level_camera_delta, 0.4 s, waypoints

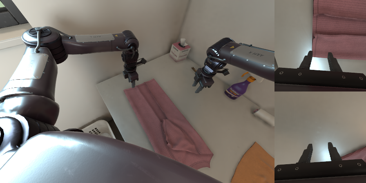R 372 524 399, 0 100 0, 2 0 -100, 43. L -38 524 439, 0 100 0, 43 0 -90, 42. Base. Head 20 54. Camera 624, 0 82 58, 100 0 0

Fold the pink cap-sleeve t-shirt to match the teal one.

R500500500 L547501499500510500500 B499502542
